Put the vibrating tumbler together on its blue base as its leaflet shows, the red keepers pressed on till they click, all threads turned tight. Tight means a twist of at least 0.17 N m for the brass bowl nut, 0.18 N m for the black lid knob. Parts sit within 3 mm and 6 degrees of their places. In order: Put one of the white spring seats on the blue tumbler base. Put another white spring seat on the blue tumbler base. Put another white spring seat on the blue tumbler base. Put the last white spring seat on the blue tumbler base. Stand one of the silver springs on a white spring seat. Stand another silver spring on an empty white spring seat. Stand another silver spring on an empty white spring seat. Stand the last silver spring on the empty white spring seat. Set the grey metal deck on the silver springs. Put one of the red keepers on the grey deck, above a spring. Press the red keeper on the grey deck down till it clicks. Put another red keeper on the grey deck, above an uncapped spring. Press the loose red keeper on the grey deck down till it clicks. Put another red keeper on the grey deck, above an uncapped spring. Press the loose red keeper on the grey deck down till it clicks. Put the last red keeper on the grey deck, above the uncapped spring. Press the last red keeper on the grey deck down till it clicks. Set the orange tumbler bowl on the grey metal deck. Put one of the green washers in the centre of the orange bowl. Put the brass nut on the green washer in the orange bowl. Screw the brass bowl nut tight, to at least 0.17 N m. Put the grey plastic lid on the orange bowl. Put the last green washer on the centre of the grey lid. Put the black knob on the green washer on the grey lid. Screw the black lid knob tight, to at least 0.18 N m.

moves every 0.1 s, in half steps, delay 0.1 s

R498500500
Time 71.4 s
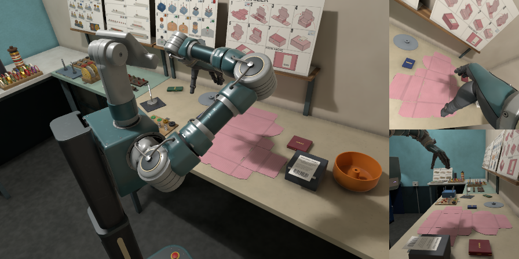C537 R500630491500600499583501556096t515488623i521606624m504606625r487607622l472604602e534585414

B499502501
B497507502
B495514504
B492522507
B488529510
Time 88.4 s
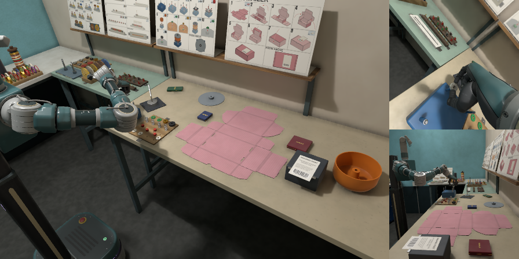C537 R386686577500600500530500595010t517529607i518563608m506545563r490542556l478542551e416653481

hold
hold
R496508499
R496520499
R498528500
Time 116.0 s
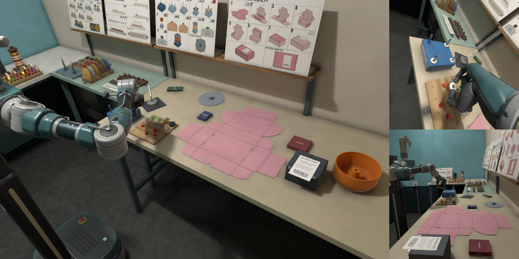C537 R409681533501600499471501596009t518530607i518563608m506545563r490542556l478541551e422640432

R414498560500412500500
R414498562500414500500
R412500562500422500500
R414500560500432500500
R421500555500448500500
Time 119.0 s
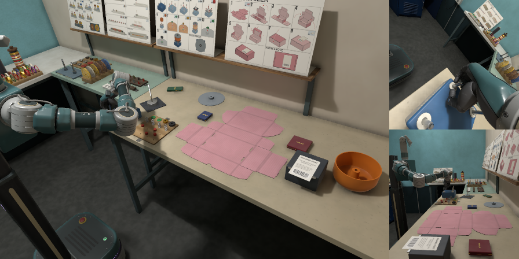C537 R372696560500600500405500530009t519530607i518562608m506545563r490543555l478542551e416655478

hold
hold
Rt500505498i501493497
Rt500502499i500498499
Rt500499500i500501500
Rt500498500
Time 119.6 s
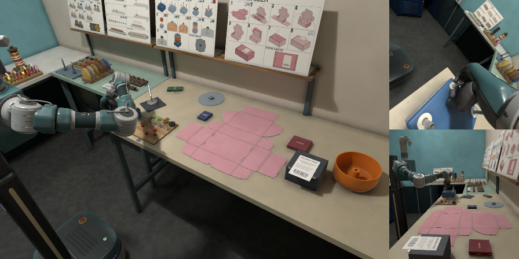C537 R372696560500600500405500530009t519530607i518563608m506545563r490543555l478542551e416656478

Rt500497500i500502500
Rt500497500i500503500
R496492497t499494501i499507500m500499502r500499501l500499501
R496480497t499495500m500499505r500499502l501497503
R496466499t499497500m500498507r500499505l501497506
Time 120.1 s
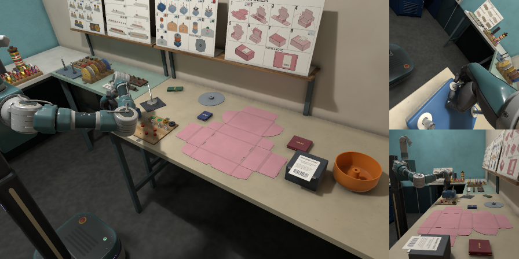C537 R372696560500600500405500530017t518524607i518568608m506544564r490542556l478542551e416655478

R496458499t499500499m500499507r500499504l501499504
R496452499m500500506r500499506l500500502
R498452500r500499505l500500502
R498468500r500499505e505480507
Ri499500499m500500501r500500502
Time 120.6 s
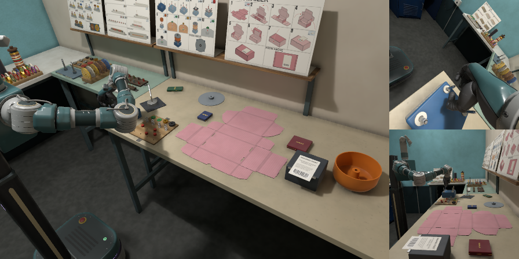C537 R372685560500600500405500530019t517523606i517571608m506543573r490540564l478539556e417650480

Rr500500501l501500502
Rr500500501
Ri500500501
Rt500498504i500504506m499500504
Rt500489513i501514515m499505523
Rt502476517i503526516m498528544
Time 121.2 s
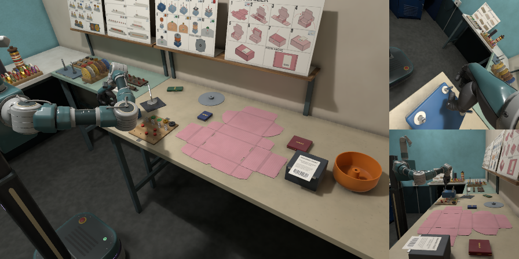C537 R372684560500600500405500530021t517522609i517573612m506543576r490540566l479539559e418650480

Rt498469512i503526510m499552544l500500501
Rt499476504i506519502m498551527
Rt498488500m503538508
Rt499495499i504504499m502518501
hold
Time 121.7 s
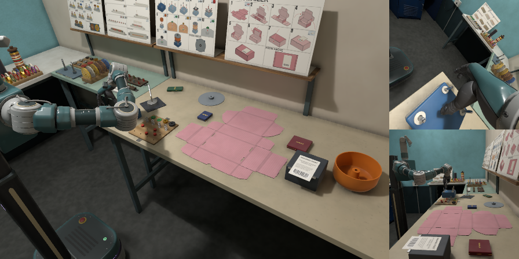C537 R372684560500600500405500530096t516489623i523605624m505601626r490540566l479539560e418650480

hold
R498480500t500503501i500494501m500498500
R500460498t500509501i500488501m500492499
R513444496t500511501i500485501m500489500
R532442491t500511500i500488500m500488500
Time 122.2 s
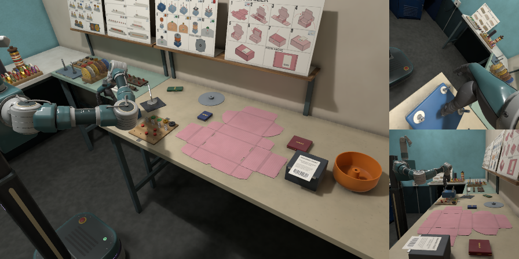C537 R372679560500600500405500530090t515494624i524597625m506601625r490540566l479539560e418647480

R561458485t499512500i500488500m500488500
R584478480t499513500i500488500m500488500
R599492476498498500500t500514500i500488500m500488500
R599500476t500512500i500488500m500488500e510486471
R594518477500498498500t500511500i500488500m500488500
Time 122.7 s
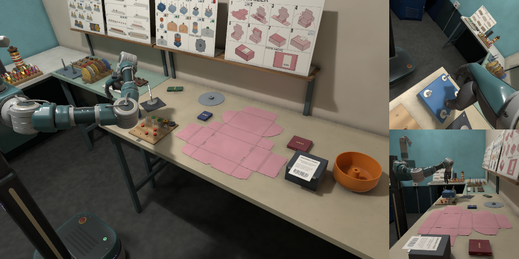C537 R392672555500600499404500529052t515513624i524578625m506582625r490540566l479539560e421643474

R588536479t500510500i500495500m500488500
R576556481t500509500i500495500m500495500
R563568485t500503500i500498500m500495500
R548568489t500503500
R538560491t501502499i500498499m500497499r500500499
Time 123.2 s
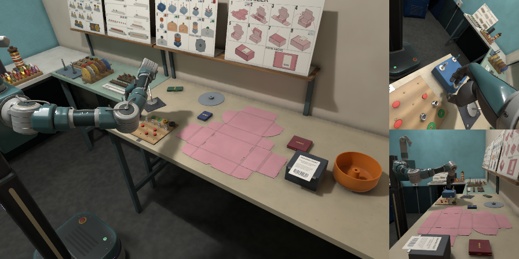C537 R413684551500600500404500529029t515524624i524568625m506569625r490540566l479539560e421647469

R527548494t500501500i500499500m500499500
R519534495t500501500
R508518497i500501500
hold
hold
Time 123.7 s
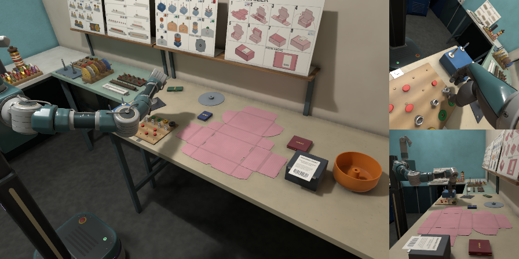C537 R419694549500600500404500529026t515526624i524567625m506567625r490540566l479539560e421649469

Rr500500501
R496500499
R498514500
R498528500e497506504
R496530499e497506504
R496524497
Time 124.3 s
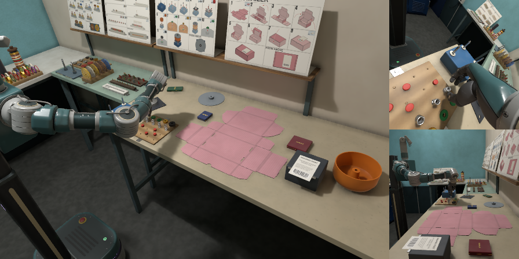C537 R419698550500600500404500529026t515526624i524567625m506567625r490540566l479539560e420650469

R496518497500498500500
R498510500
R498510502500500500500
R498512500
hold
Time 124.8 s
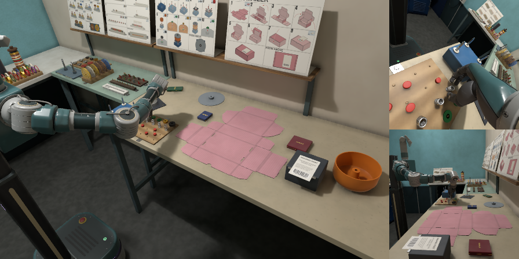C537 R419702549500600500404500528026t515526624i524567625m506567625r490540566l479539560e420652469

hold
R496498499
hold
Rt500502500i500499500m500497500
Rt500505500i500496500m500495500
Rm500495500
Rt500504500i500496500m500495500
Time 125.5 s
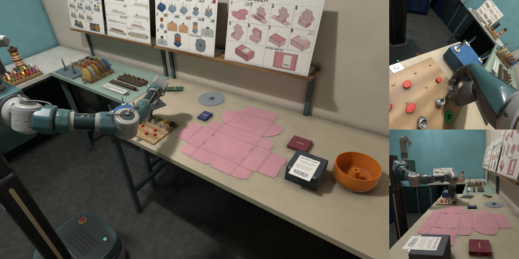C537 R419703549500600500404500528021t515529624i524565625m506564625r490540566l479539560e420652469

Rt500504500i500496500m500495500
Rt500504500m500495500
Rt500504500i500496500m500495500
Rt500504500i500496500m500495500
Rt500499500i500496500m500494499
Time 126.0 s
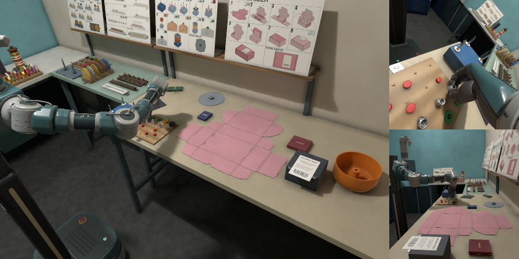C537 R419703549500600500404500528009t515534624i524560625m506557626r490540566l479539560e420652469

Ri500496500m500500499
Rt500504499i499500500m500498499r500500499
Rt500511497i499499499m500498498r500500498l500500498
Rt501514496i499498498m500495498r500500497
Rt500509497m500496498r500500497l501500497
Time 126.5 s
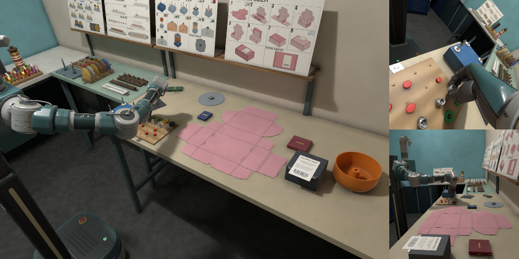C537 R419703549500600500404500528007t516535624i524558625m506556625r490540565l479539559e420652469

Rt500507498i499496499m500495498r500500497
R496490499r500500497l501501497
R496482499r500500497
R496476501
R493472503r500500497l500500498
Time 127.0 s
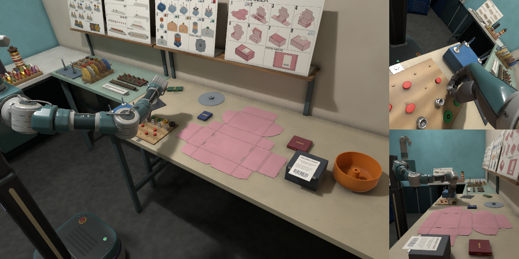C537 R419701549500600500404500528006t516536624i523558625m506555625r490540561l479540555e420651469

R489464508
R482452512
R473438516r500501499l500501498
R469424522
R464416527e502466527
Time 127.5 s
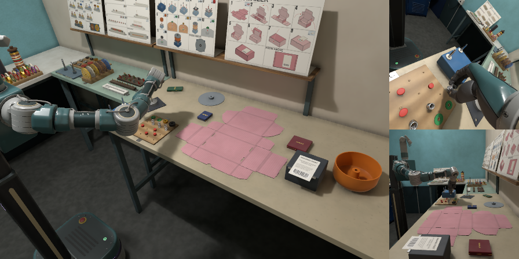C537 R415689552500600500404500528006t516535624i523558625m506555625r490540558l479541552e421647472

R461418531500502500500r499501499e501462533
R457434532
R455454534
R461476529t499508498m500496499r500502499
R468488524
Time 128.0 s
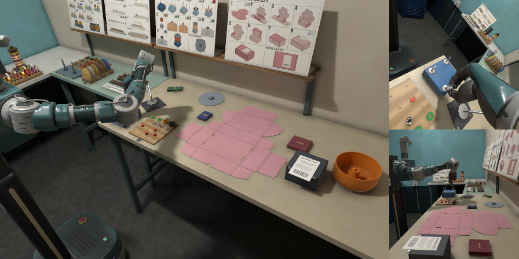C537 R405672561500600500404500529006t516535624i523558625m506555625r490541557l478541552e420641480

R480496515
R484498510
R484500512
R475500517
R461502529
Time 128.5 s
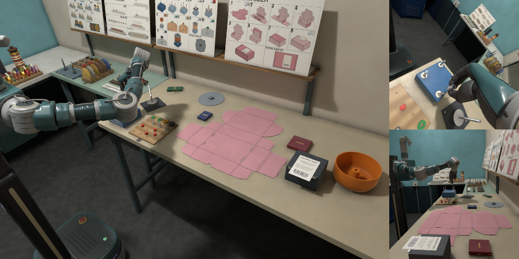C537 R400671565500600500404500529007t515536624i523558625m507556626r490543556l478541551e418641484

R450504537500502500500
R445508542
R445512542
R454512536e483498536
R464508527
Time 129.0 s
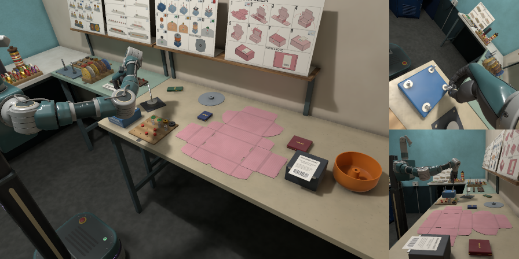C537 R388674575500600499405500530006t515536624i523558625m507556626r490543556l478541551e414642493

R480502513
hold
hold
hold
R498506500
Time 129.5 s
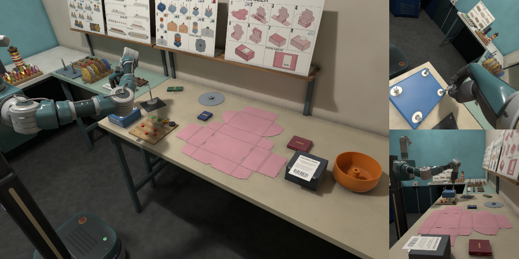C537 R385674577500600500405500530006t515536624i523558625m507556626r490543556l478541551e413642495

R500514498
R500516498
R498514498
R498512500t500508498i500497499m499495497
R498510500
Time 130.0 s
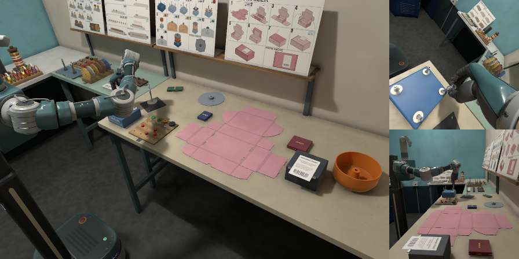C537 R385678577500600500405500530006t515536624i523558625m507556626r490543556l478541551e413644494

R496510499
R496510499
R498512500
R498518500
R498526500t500509497i499496499
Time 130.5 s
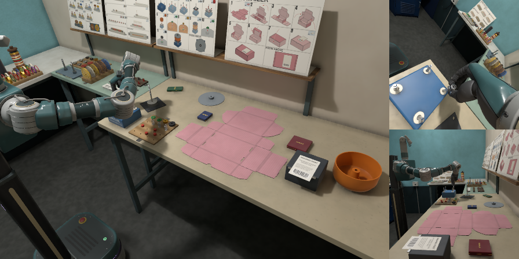C537 R385680577500600500405500530006t515536625i524558625m506555625r490543556l478541551e412645494

R498532500t501510496i499495498
R498530498i499494498
R496528497l500501499
R496522499m500498500
R494514501t501507498i499499500m500498499
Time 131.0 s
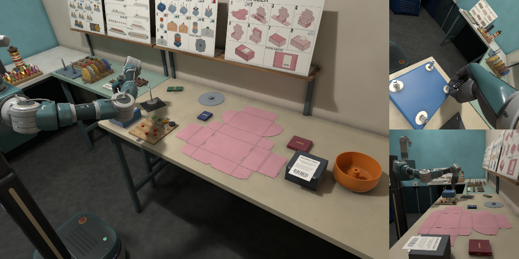C537 R386687577500600500405500530000t515540623i524554624m506551623r490543556l478542551e412648493

R494510501
hold
Rt500507498
Ri500498499m500500501
hold
R496500499t500508498
R498498500
Rm500499500
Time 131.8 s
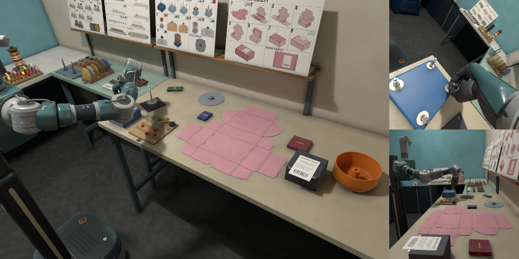C537 R386688577500600500405500530000t516541623i523555624m505550624r490543556l478542551e412649493

R496498501i499497499
Ri499496499m500498499
hold
Rt500496500i500501500m500501500l501500500
Rt500495501i500501500
